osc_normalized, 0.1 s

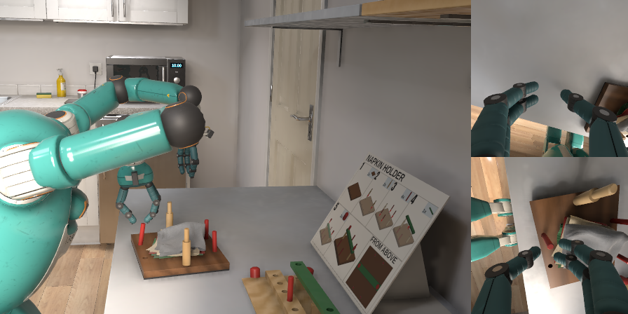R 317 -4 99, 12 3 -99, 99 -2 12, 23, tips 0 -22 146, 12 22 147, -12 14 146. L 471 290 144, -1 0 -100, 26 -97 -1, 34, tips 0 26 146, 12 -25 147, -12 -25 146. Base. Camera 295 -1336 559, 19 96 -22, 98 -19 3

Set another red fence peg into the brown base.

[0.020, 0.003, 0.010, -0.009, 0.024, 0.002, 0.59, 0.000, 0.000, 0.000, 0.000, 0.000, 0.000, 0.000, 0.000, 0.000, 0.000, 0.000, 0.000, 0.000, 0.000, 0.000, 0.46, 0.000, 0.000, 0.000, 0.000, 0.000, 0.000, 0.000, 0.000, 0.000, 0.000, 0.000, 0.000]
